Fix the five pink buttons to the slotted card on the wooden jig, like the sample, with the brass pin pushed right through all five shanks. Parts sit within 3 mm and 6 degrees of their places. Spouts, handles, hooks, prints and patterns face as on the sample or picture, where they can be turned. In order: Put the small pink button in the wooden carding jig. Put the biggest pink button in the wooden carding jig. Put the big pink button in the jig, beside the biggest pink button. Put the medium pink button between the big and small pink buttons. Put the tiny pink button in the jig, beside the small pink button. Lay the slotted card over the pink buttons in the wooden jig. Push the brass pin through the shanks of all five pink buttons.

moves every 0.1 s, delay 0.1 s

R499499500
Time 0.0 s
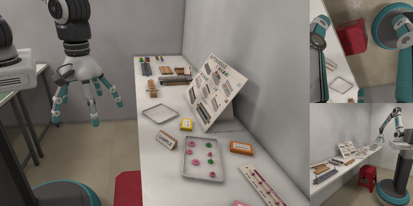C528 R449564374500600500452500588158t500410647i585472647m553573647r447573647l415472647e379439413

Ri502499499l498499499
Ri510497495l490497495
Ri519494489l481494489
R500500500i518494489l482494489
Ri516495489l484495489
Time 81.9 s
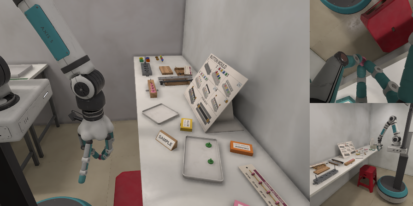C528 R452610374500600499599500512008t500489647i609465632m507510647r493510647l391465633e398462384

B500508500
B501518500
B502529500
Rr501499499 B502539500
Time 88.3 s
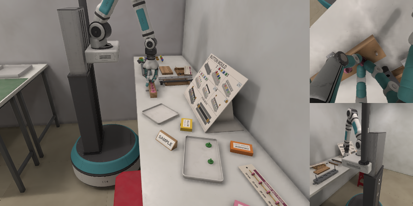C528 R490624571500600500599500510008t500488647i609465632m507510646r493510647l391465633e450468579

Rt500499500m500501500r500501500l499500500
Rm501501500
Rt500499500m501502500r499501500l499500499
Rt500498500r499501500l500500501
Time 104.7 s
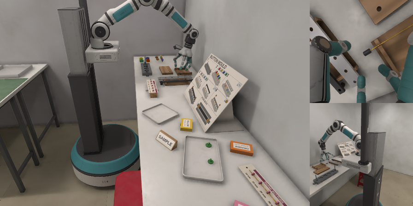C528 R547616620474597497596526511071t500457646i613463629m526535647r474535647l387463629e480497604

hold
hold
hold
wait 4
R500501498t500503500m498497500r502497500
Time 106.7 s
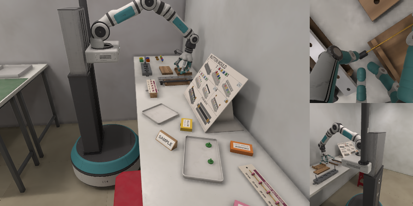C528 R549625620475597497596526511023t500480645i612464630m512516645r489516645l387464629e484504605

R497506499t500499501i501499499m501501501r499500501l501500500
R497506499t500500501m500500501r499500500
R498506499t500503499i498501502m498498499r502498499l500500499
R498507499t500499501i501500499m501501501r499501501l496499497
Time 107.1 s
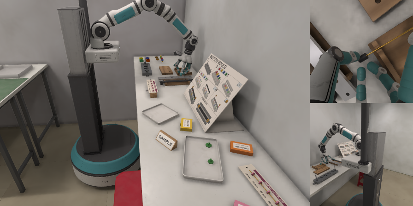C528 R548628620474597497596526511022t500481646i612463630m512516646r489515645l391465633e485505605

R498506499m501501501r499502501l496499496
R498503499l496499496
R498500499l496499496
Rt500499500l496499496
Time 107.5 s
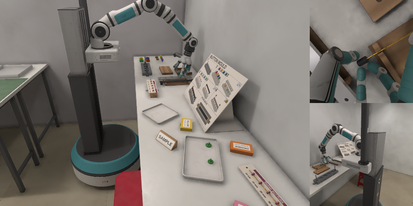C528 R547630620475597497596526511024t500480646i612463629m512516646r488516646l392465633e485506605

Rl496499496
Rt500508500m496496500r503495500l498499498
hold
Rm497496500r503495500
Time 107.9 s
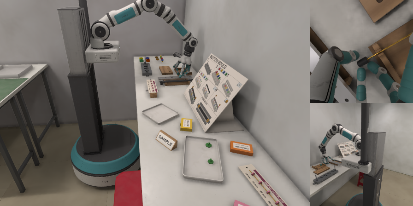C528 R547630620475597497596526511019t500484647i613463629m511515647r489514646l392465634e485506605

Rm497496500r503496500
Rt500503499m497495499
Rt500504499m498495500r502498500
Rt500505498m498494499r503497499
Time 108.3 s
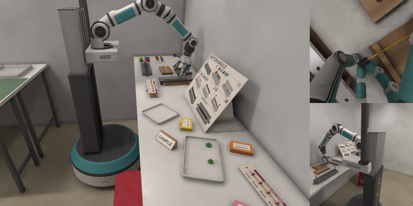C528 R547630620475597497596526511012t500487647i613463629m508512647r492511647l392465634e485506605

Rt500506498m497493498r504496499
Rt500506497m497491496r505495498
Rt500507496r506495497
hold
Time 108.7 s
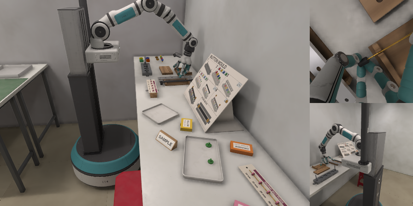C528 R547630620475597497596526511010t500487648i613463629m508511649r493510648l392465634e485506605

hold
hold
hold
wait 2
R499498499
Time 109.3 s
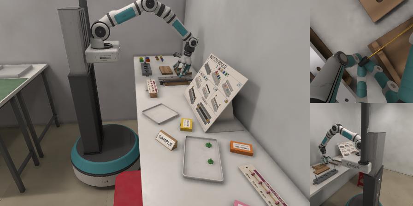C528 R547630620475597497596526511010t500487647i613463629m509510649r494510648l392465634e485506605

R500495499
R500491498
R499490498
R499489499
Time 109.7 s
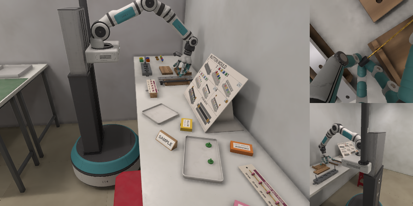C528 R547628620475597497596525511009t500488647i613463629m509510649r494510648l392465634e484505605

R499486498t500497501m499502499r498502500l499499499
R498483494
R494480485500500499500t500496502
R491478475
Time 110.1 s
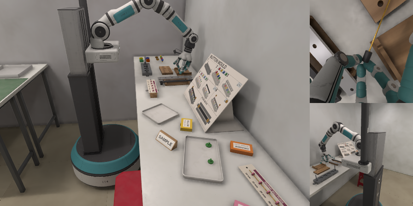C528 R547622619475597497596525511007t500489646i613463629m508509647r493509647l392464634e483501604

R488481463500500499500l499500499
R485486454500500498500
R483491449501500498500
R482495447501500498500
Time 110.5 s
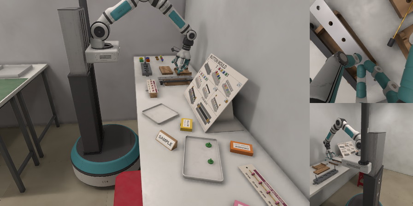C528 R541615599478597498597522511009t500488647i613463629m508510647r493510647l393465635e476489594

R482498446500500498500
R482499446500501497500
R482499446500501497500
R481499447500500497500
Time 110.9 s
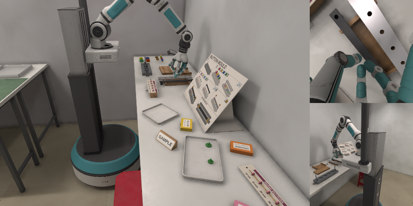C528 R533614576482598499598518511009t500488647i613463629m508510647r493510647l394465635e470483583

R482499447500500497500
R482499447500500497500
R482499446500500496500
R481499446499500496500
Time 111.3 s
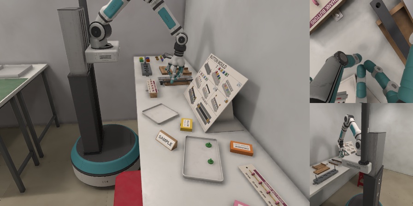C528 R527614557486599500598514511009t500488647i613463629m508510647r493510647l394465635e466480575

R481499447499500497500
R482499448500500497500
R482500447500501497500
R482499447500501497500
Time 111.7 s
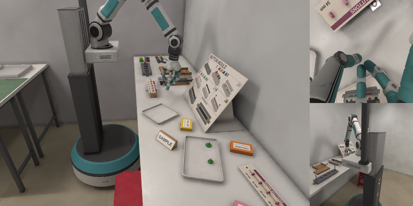C528 R518614531492600500599508510009t500488647i613463629m508510647r493510647l394465635e460479562

R482499447500500497500
R482499447500500497500
R482499447500500497500
R482499448499500497500
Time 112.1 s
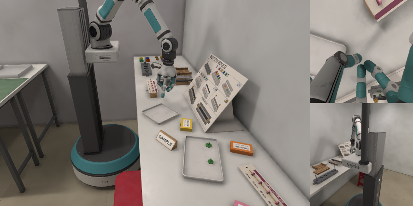C528 R511614508496600501599503510009t500488647i613463629m508510647r493510647l394465635e455480551

R482500448499500498500
R482501449500500498500
R484503452
R486504458499501499500
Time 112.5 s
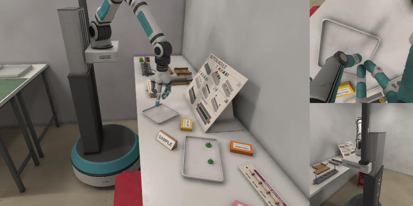C528 R504615488499600502599501510009t500488647i613463629m508510647r493510647l394465635e452483543

R489507469
R492508479
R495505489
hold
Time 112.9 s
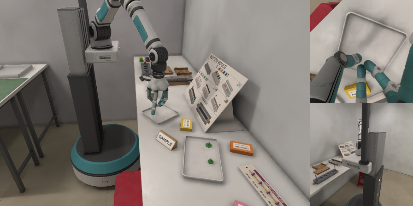C528 R500618476500600501600500510009t500488647i613463629m508510647r493510647l394465635e451489535

hold
hold
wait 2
R499499502
hold
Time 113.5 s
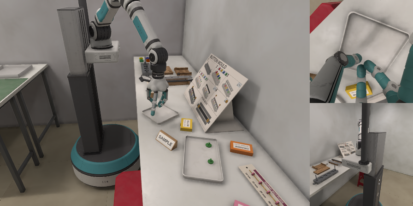C528 R500619475500600501600500510009t500488647i613463629m508510647r493510647l394465635e451489535

R500499502
hold
hold
hold
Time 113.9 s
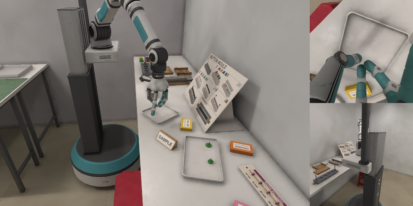C528 R500619476500600501600500510009t500488647i613463629m508510647r493510647l394465635e451489535

R500491504t500497500m501503500r498503500l496499496
R501483509t500493500m503506500r496505500
R505482520500499500500t500490500m505508500r494508500l497499497
R508485531500498500500t500489500m507509500r493509500l496499497
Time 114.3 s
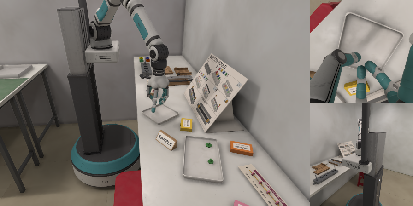C528 R502614480500600500599500510020t500481647i613463629m510514646r490514646l394465635e450485539

R512489542500497500500t500489500m507510500r493510500
R515491549500496500500t500492500
R516494552500495500500l496499497
R516495553501495500500l496499496
